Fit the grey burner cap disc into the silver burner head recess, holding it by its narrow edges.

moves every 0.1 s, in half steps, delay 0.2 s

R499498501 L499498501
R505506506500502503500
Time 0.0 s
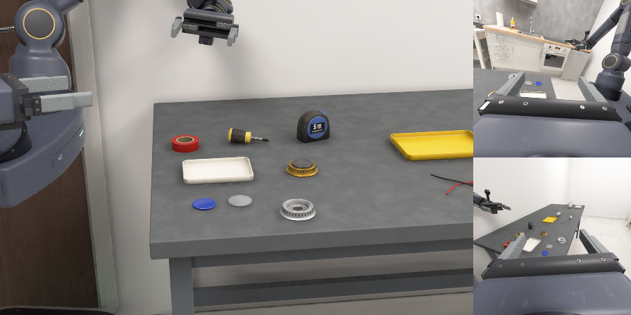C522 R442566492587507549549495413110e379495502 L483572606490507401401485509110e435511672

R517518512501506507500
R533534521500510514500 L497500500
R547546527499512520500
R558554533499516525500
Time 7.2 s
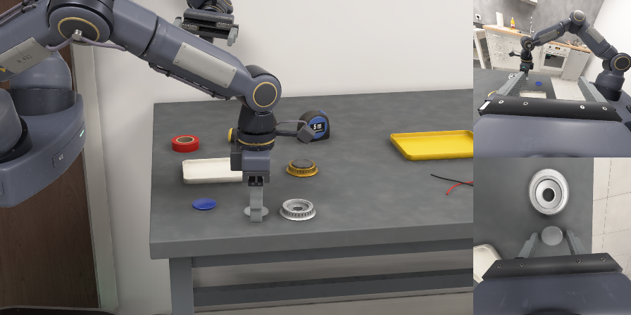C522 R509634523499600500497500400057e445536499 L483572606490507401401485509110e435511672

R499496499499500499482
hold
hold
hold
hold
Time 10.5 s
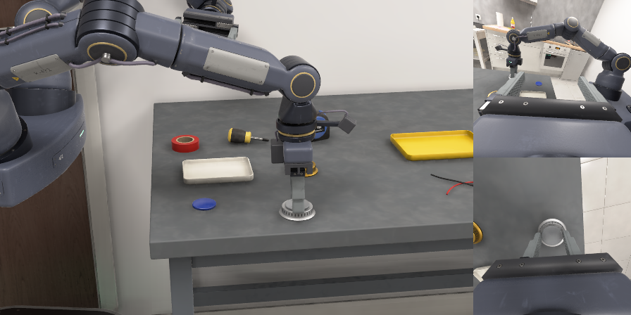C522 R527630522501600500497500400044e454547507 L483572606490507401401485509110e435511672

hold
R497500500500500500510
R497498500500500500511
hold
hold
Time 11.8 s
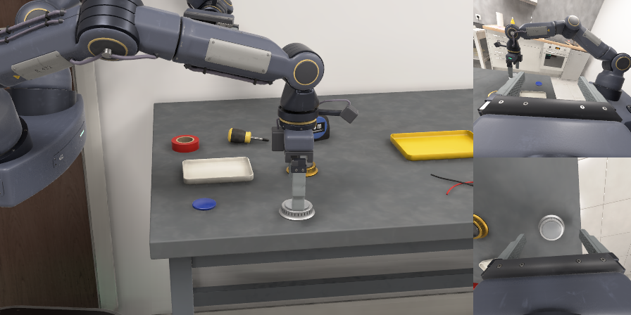C522 R526621522500600500497500400110e452542506 L483572606490507401401485509110e435511672

R467430500
R475452499
R483474499
hold
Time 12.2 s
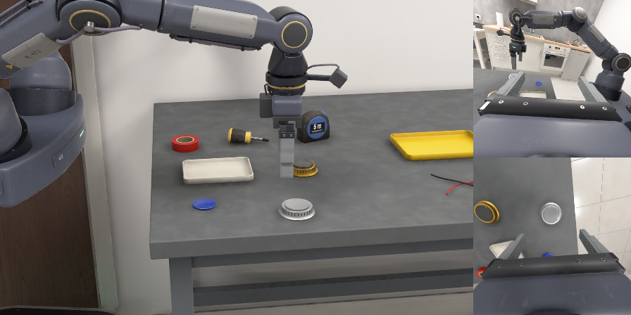C522 R520607522500600500497500400110e446532504 L482572606490507401401485509110e435511672

R497498500
hold
hold
hold
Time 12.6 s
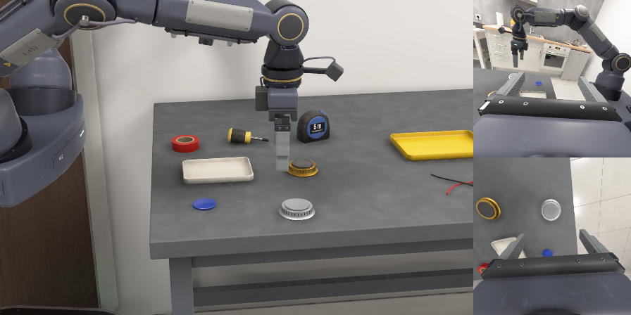C522 R520606522500600500497500400110e445531504 L483572606490507401401485509110e435511672

hold
hold
hold
hold
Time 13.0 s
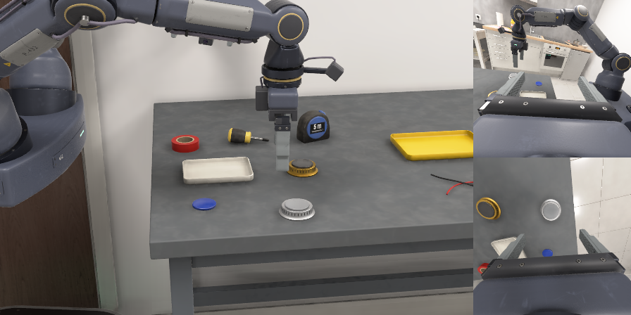C522 R520606522500600500497500400110e445531504 L483572606490507401401485509110e435511672

hold
hold
hold
hold
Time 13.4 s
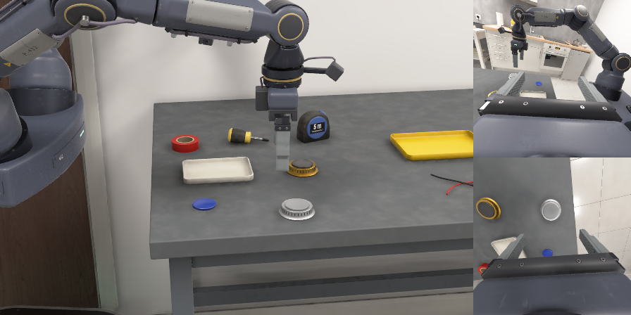C522 R520606522500600500497500400110e445531504 L483572606490507401401485509110e435511672

done
